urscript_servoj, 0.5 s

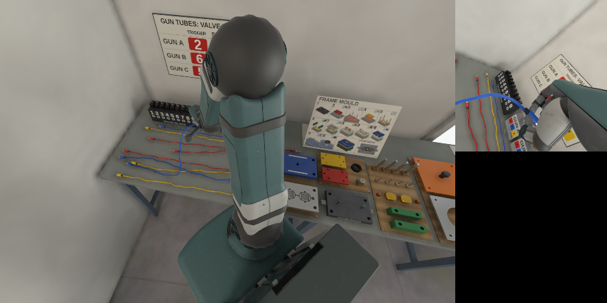R joints 15 14 139 -25 -8, 526 -111 347, 24 -15 -96, 96 -13 26, 2, tips 19 34 107, 18 57 107, 7 45 63. Torso joints 832. Base. Head -37 55. Camera -2 130 953, 46 -34 -82, -60 -80 0
servoj([0.2543, 0.2454, 2.4180, -0.4407, -0.1425])
rq_move(249)
set_thumb([0.019, 0.034, 0.107])
set_index([0.018, 0.057, 0.107])
set_middle([0.007, 0.045, 0.063])
set_torso([0.832])
set_base([0.000, 0.000, 0.0000])
set_head([-0.6379, 0.9606])

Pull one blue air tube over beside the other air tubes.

servoj([0.4023, 0.4127, 2.4450, -0.3803, -0.1954])
rq_move(255)
set_thumb([0.021, 0.049, 0.098])
set_index([0.022, 0.044, 0.099])
set_middle([0.007, 0.045, 0.062])
set_base([0.000, 0.000, -0.0002])
